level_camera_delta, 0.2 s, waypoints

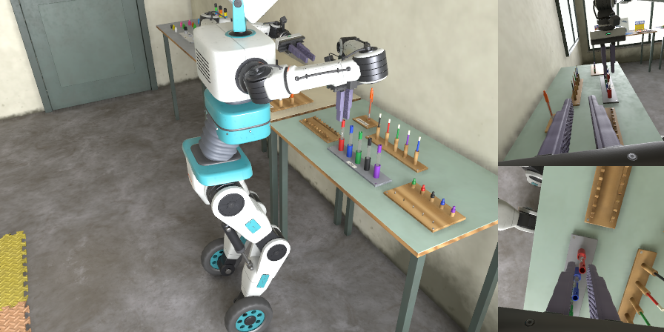R 309 741 1471, 0 100 0, 87 0 49, 20. L 225 648 1840, 51 24 -83, -85 0 -52, 26. Base. Camera 890, -2 54 84, 100 4 0

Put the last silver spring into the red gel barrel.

R501498500500500500500 B500500500
